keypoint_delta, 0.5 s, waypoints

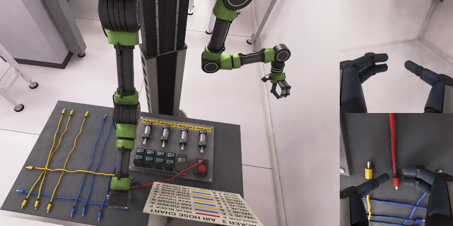R -196 1061 169, 0 100 0, 17 0 -99, 24, tips 0 -22 130, 12 19 131, -12 19 131. L 613 829 590, 18 47 -86, 3 88 48, 31, tips 0 24 129, 12 -24 130, -12 -24 130. Base. Camera 1073, 2 86 51, 100 -2 0

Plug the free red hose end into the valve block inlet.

R500513500501501494497501507t500505497i500496498m500495498 L500500500501504503500496498t500500500i500500500m500500500 B500500500
